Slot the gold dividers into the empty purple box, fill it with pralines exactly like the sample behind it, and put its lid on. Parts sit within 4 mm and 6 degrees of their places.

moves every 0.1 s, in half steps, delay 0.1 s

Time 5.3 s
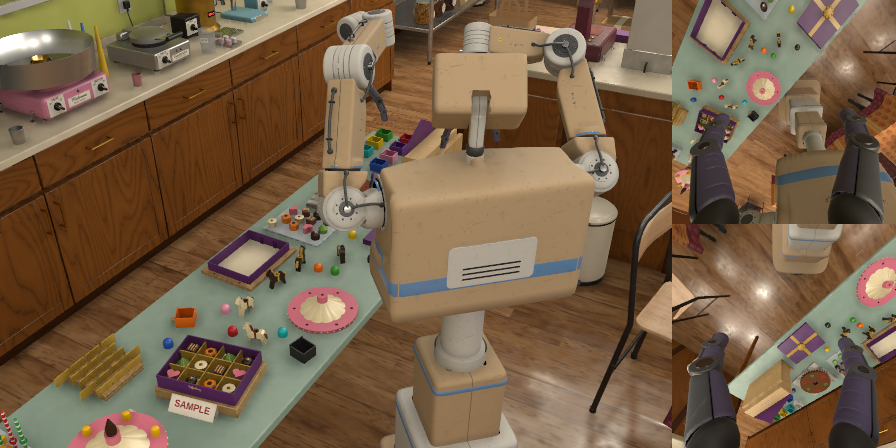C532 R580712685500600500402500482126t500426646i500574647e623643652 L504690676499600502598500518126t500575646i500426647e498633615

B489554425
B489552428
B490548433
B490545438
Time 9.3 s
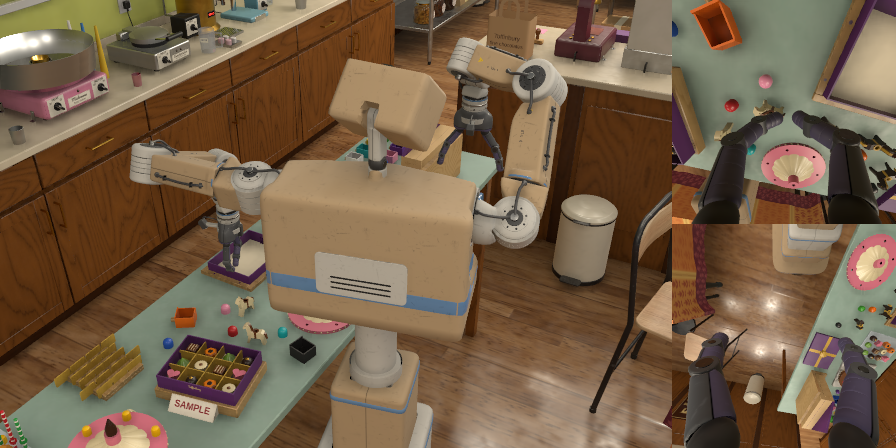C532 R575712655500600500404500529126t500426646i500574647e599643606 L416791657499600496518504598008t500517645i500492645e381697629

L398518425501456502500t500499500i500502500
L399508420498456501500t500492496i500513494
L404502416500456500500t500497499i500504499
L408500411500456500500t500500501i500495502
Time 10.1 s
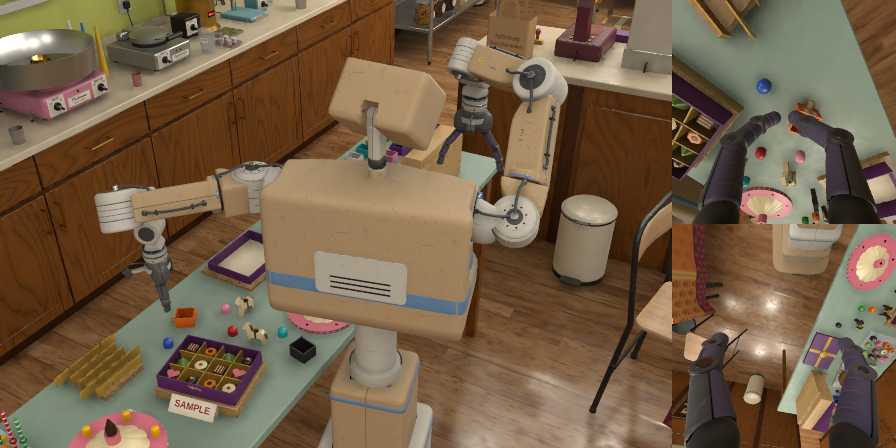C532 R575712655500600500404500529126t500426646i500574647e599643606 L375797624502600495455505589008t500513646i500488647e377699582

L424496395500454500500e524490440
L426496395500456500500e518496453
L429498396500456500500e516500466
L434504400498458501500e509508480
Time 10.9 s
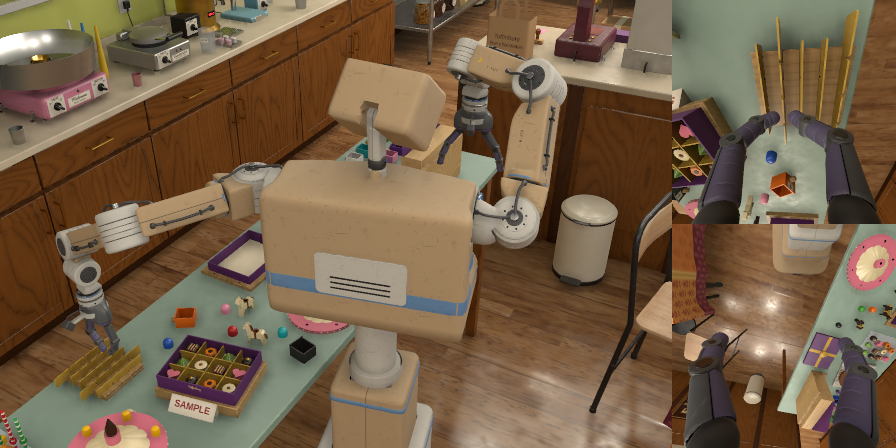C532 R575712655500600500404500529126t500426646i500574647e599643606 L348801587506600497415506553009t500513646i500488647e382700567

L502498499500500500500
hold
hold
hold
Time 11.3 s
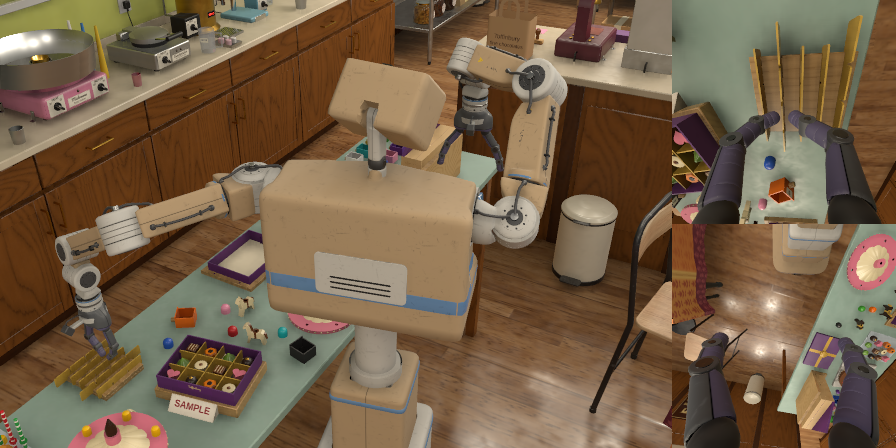C532 R575712655500600500404500529126t500426646i500574647e599643606 L347802587505600497415506552009t500513646i500488647e382701567

hold
L503496498
L503494498
L502494496
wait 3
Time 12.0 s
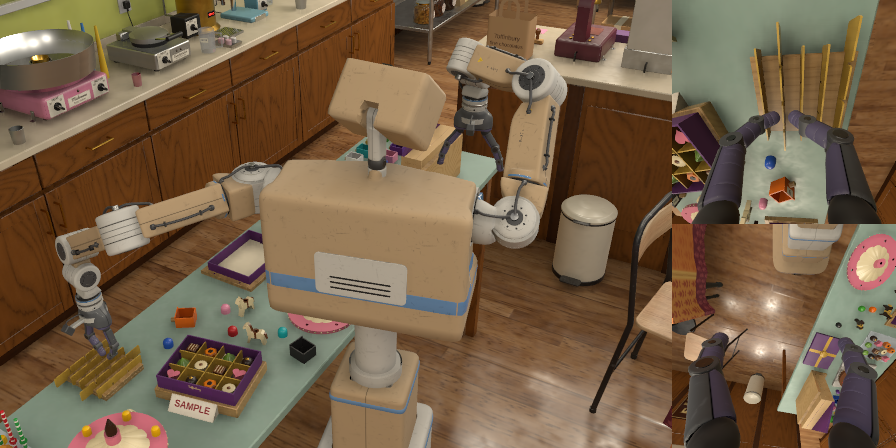C532 R575712655500600500404500529126t500426646i500574647e599643606 L347802587505600497415506552009t500513646i500488647e382700567

L504512495
L505526492
L505534492
L505532492
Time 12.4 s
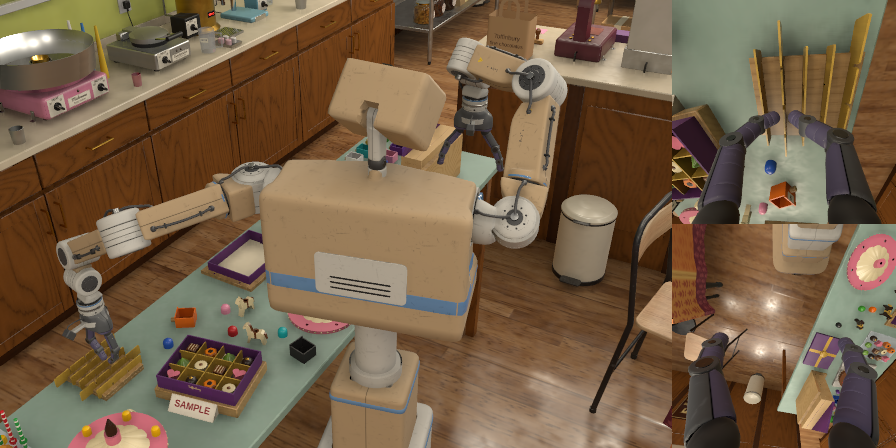C532 R575712655500600500404500529126t500426646i500574647e599643606 L348806586505600497415506552009t500513646i500488647e382702567

L504520495
L502510496
L503508498
L502512499
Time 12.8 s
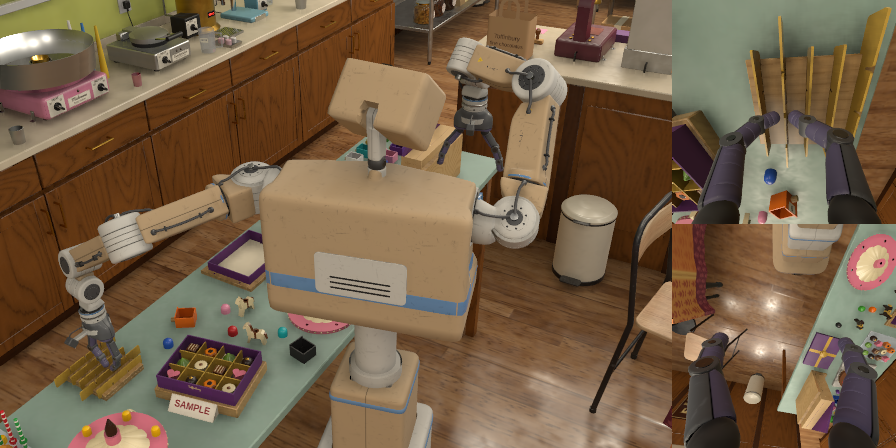C532 R575712655500600500404500529126t500426646i500574647e599643606 L348810585505600497415506552009t500513646i500488647e382706568

L501512497
L501508497
hold
hold
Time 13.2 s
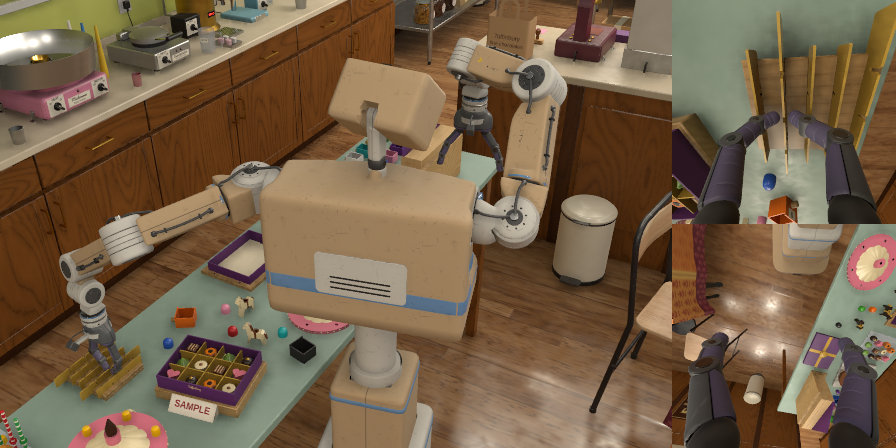C532 R575712655500600500404500529126t500426646i500574647e599643606 L348813585505600497415506552009t500513646i500488647e382708569

hold
hold
hold
hold
L502498496
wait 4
Lt500495500i500505500
hold
Lt500495500i500505500
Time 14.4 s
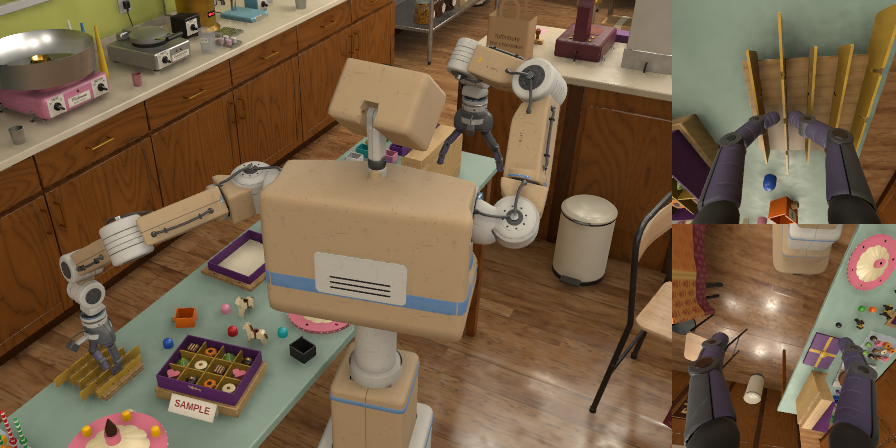C532 R575712655500600500404500529126t500426646i500574647e599643606 L348813585505600497415506552008t500512646i500488647e382708569

Lt500495500i500505500
L502480499t500498499i500504498
L502450499t500495497i500510495
L506420506t500491495i500516492
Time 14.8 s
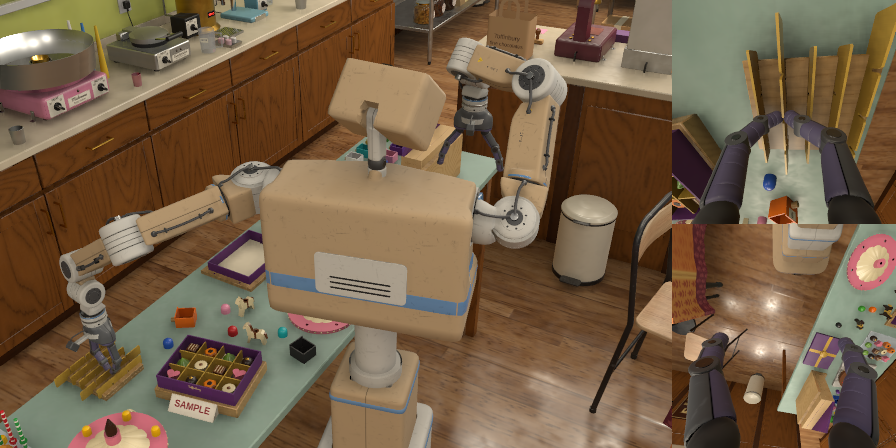C532 R575712655500600500404500529126t500426646i500574647e599643606 L348813585505600497415506552000t500508647i500492647e382707568

L517402520t500490495e508440476
L536414548t500490495e503450486
L556452581e493466512
L571484604
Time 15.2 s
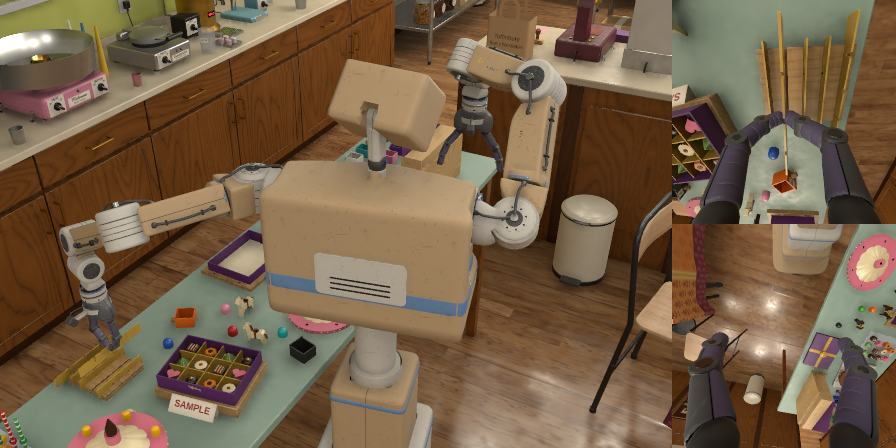C532 R575712655500600500404500529126t500426646i500574647e599643606 L351795590504600497415505552000t500507645i500494646e383696564

L575498611
L574498609
L575498611e475522568
L574496609e474518583
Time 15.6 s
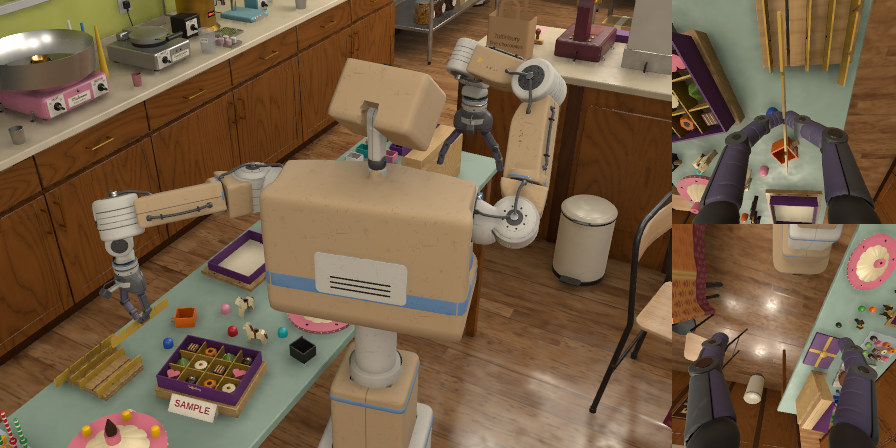C532 R575712655500600500404500529126t500426646i500574647e599643606 L366794612505600496415506552000t500507645i500494646e379695572

L573496608e474502602
L575498606e481500612
L576498608e490506618
L575496611e501510620
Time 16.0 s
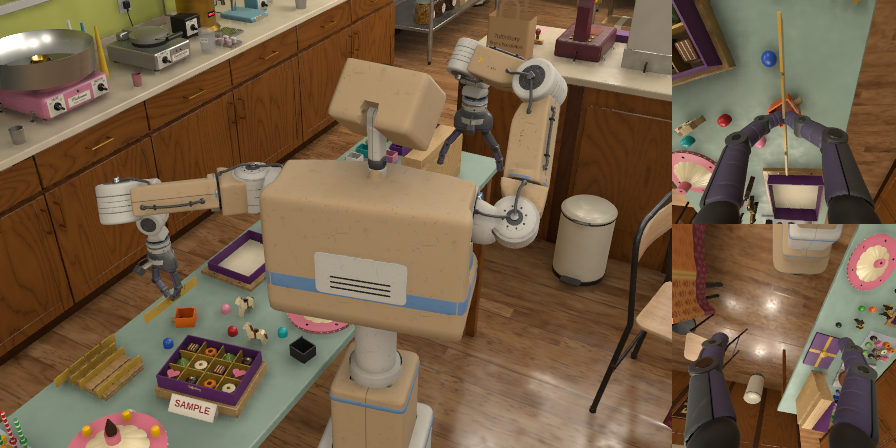C532 R575712655500600500404500529126t500426646i500574647e599643606 L381794635505600496415506553000t500507645i500494646e375697592

L574496609
L573496608
L576496608
L575496606
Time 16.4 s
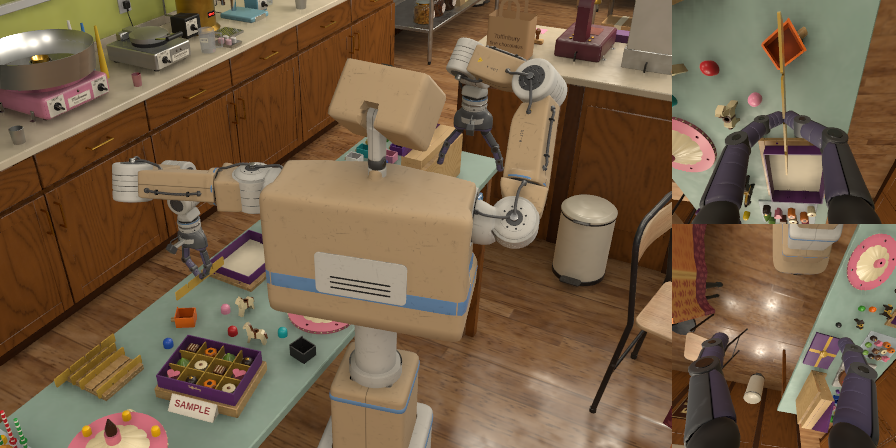C532 R575712655500600500404500529126t500426646i500574647e599643606 L397794659505600496415506552000t500507645i500494646e377698618

L573496608
L575496611e570496614
L576496608
L572500606
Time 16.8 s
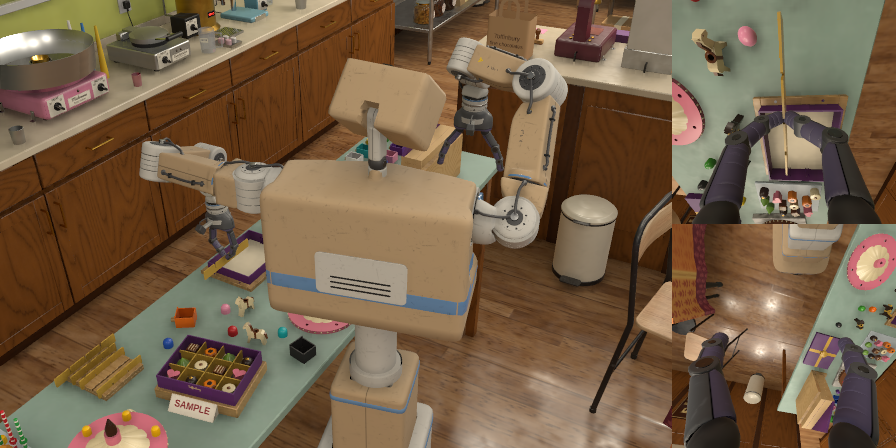C532 R575712655500600500404500529126t500426646i500574647e599643606 L412794682505600496415506552000t500507645i500494646e388698642

L571514600
L558530579
L533546545
L512544516
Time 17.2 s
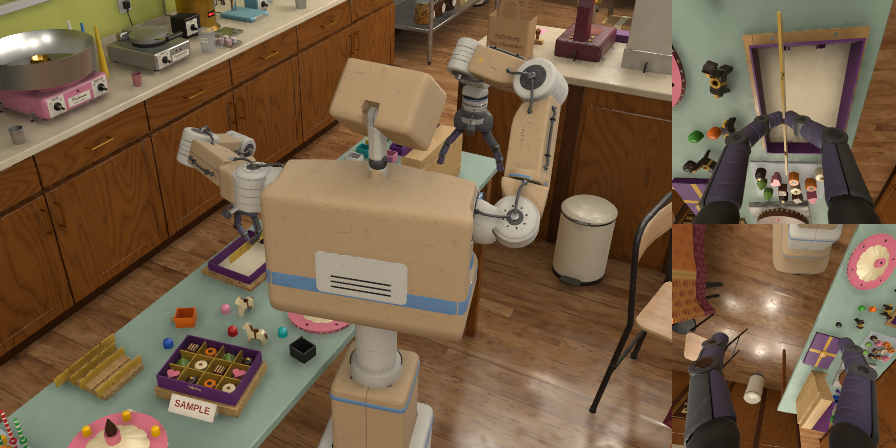C532 R575712655500600500404500529126t500426646i500574647e599643606 L426798702505600496415507552000t500507645i500494646e408701660

L501522502
hold
hold
hold
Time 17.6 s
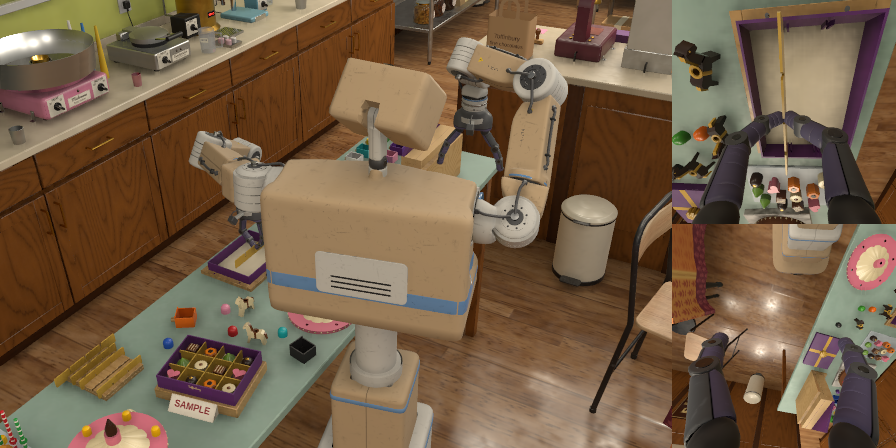C532 R574712655500600500404500529126t500426646i500574647e599643606 L428804705505600497415506552000t500507645i500494646e412705662

L498502497
L495506496500498500500
L498506497
L501504497
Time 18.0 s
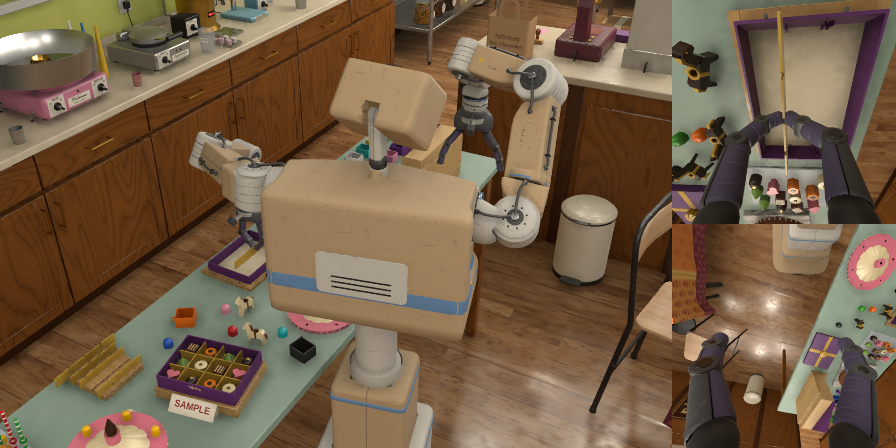C532 R575712655500600500404500529126t500426646i500574647e599643606 L427805705505600497415506552000t500507645i500494646e412705662

L502510496
L501518494
L500526496
L501530497
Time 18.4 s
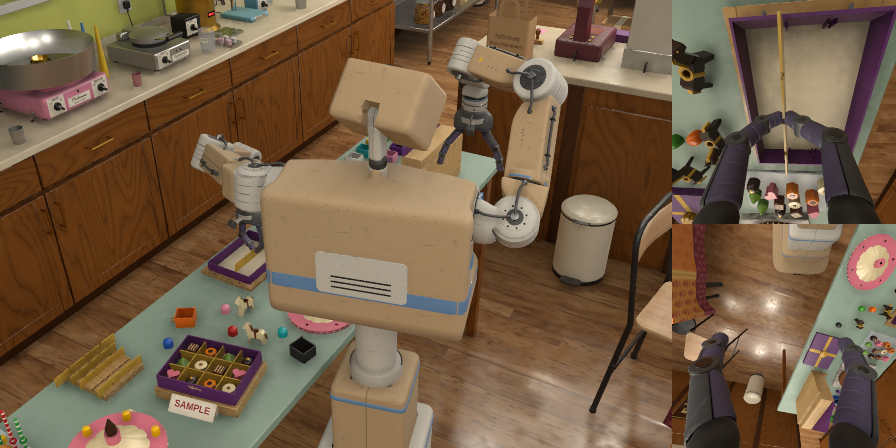C532 R575712655500600500404500529126t500426646i500574647e599643606 L427808705505600496415506552000t500507645i500494646e413707662

L502528496
L502520496
L501510497
hold
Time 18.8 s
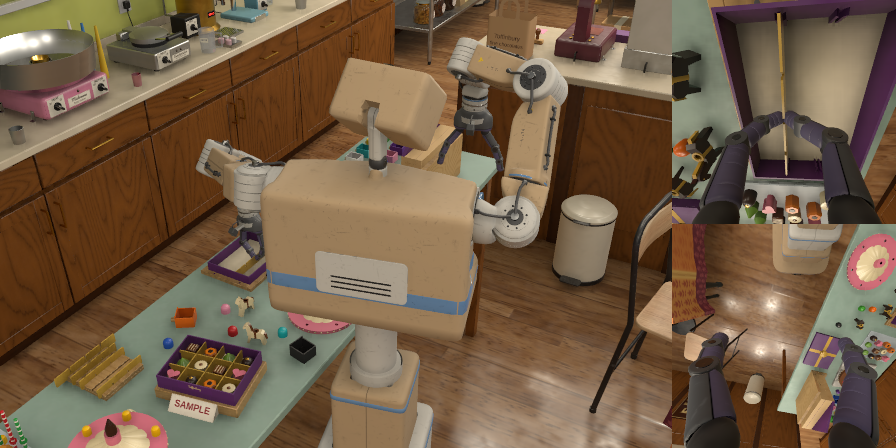C532 R575712655500600500404500529126t500426646i500574647e599643606 L427814705505600496415506552000t500507645i500494646e416711663

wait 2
Lt500493497i500511495
Lt500498499i500504498
Lt500501500i500499500
Lt500503500i500497500
Lt500503500i500497500
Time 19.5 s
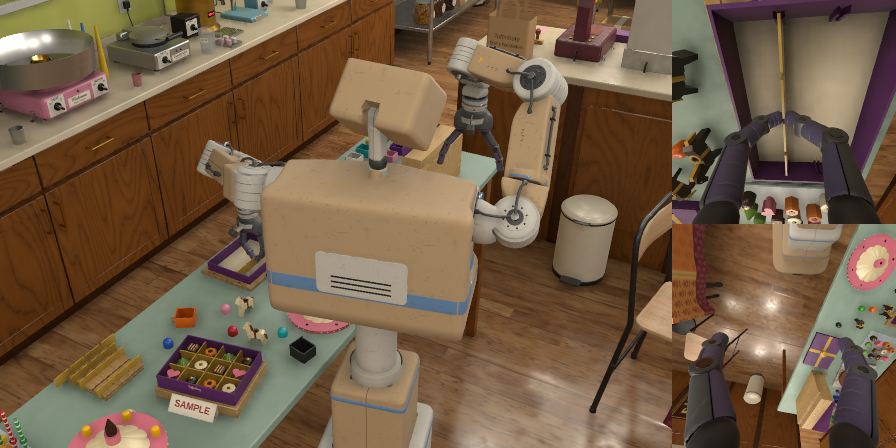C532 R575712655500600500404500529126t500426646i500574647e599643606 L427815705505600497415506552000t500508645i500493646e417712663

hold
Li500498500
Lt500501500i500498500
L501490494t500501500i500498500
L501466494
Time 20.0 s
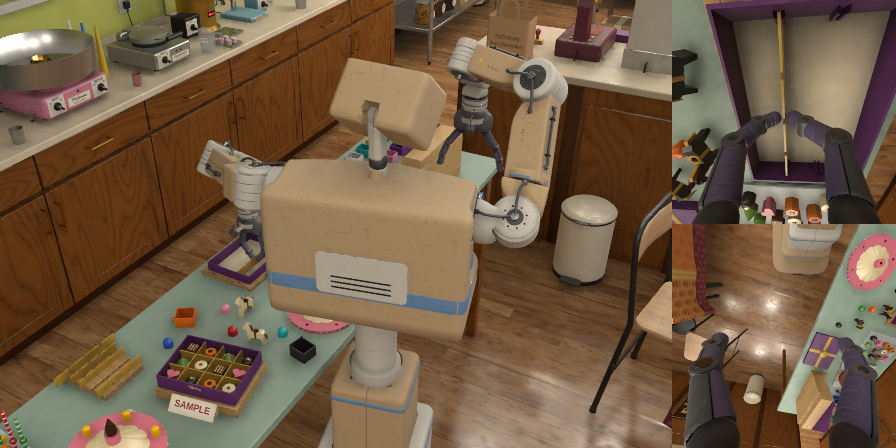C532 R575712655500600500404500529126t500426646i500574647e599643606 L427815705505600497415506552006t500511645i500489646e417712663

L497436492500498500500t500501500
L482418476500488500500
L464416454502474499500e423446457
L444442431503454498500
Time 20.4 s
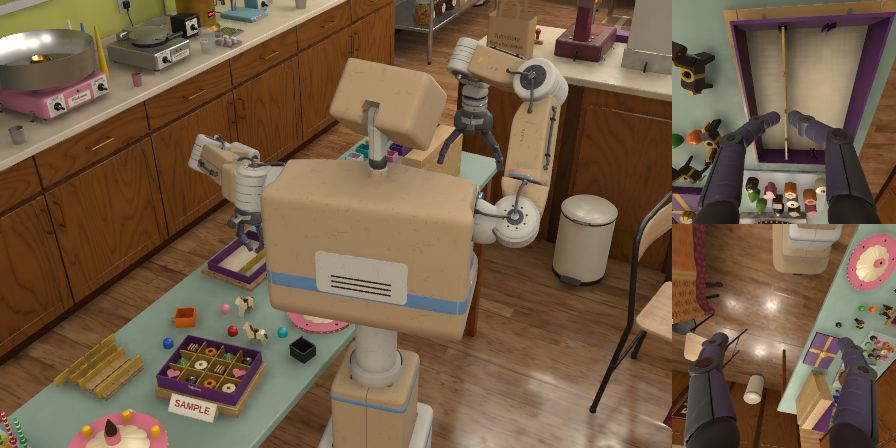C532 R575712655500600500404500529126t500426646i500574647e599643606 L426804704505600497413506549008t500512645i500488646e410705661

L434474419506438498500
L426492414506430498500
L426496414506430498500
L429498415504430500500
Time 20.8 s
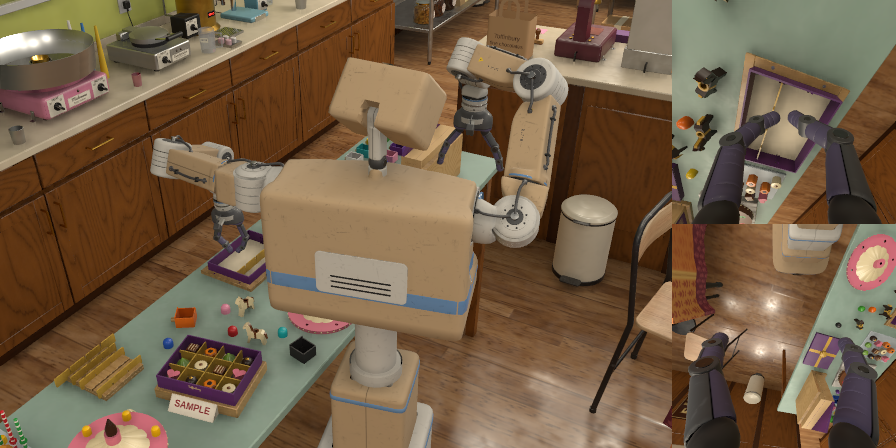C532 R574712655500600500404500529126t500426646i500574647e599643606 L412797689506600504401505511008t500513645i500488646e389700643

L432498415506430501500
L429496415507430503500
L429496415507430503500
L429498415507430503500e479490407
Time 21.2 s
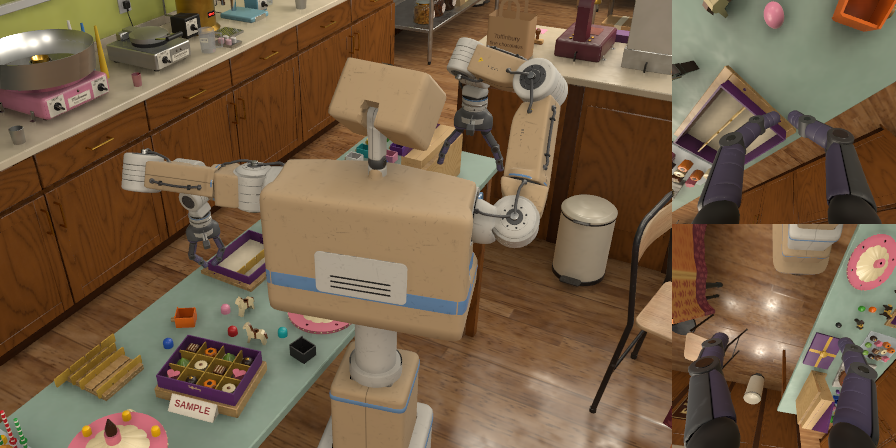C532 R575712655500600500404500529126t500426646i500574647e599643606 L397797672501599511408505462008t500513645i500488646e378697622

L429498415505430504500e484492408
L429498415505430504500e493494414
L431496418503430505500e496494427
L429498415502430506500
